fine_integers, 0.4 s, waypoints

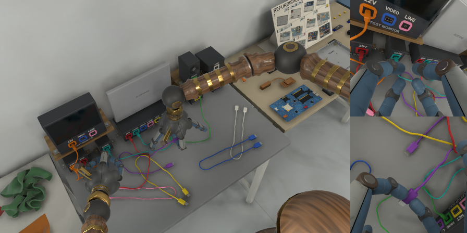R 684 172 107, 1 0 -100, 98 -20 1, 11, tips 0 -16 161, 116 0 177, 0 15 161, -130 0 171. L 746 462 149, 81 -40 -43, 29 -36 88, 24, tips 0 22 179, 22 0 179, 0 -22 179, -22 0 179. Base. Camera 87 520 1184, 52 -31 -80, -56 -83 -5
68402,17152,10743,24255,19886,87,1114,0,-1565,16147,11596,-23,17681,-18,1509,16149,-12978,18,17059,74641,46182,14933,19019,9355,8126,2417,0,2205,17880,2241,-17,17910,-25,-2172,17877,-2184,-2,17865,0,0,0

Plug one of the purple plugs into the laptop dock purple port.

68239,12563,13867,19604,24065,790,0,0,-671,15481,11631,13,17675,-3,-77,15032,-13006,17,17027,74667,46183,14909,19027,9366,8119,2442,0,2214,17881,2252,-15,17843,-25,-2179,17838,-2185,-2,17825,3,-1,0
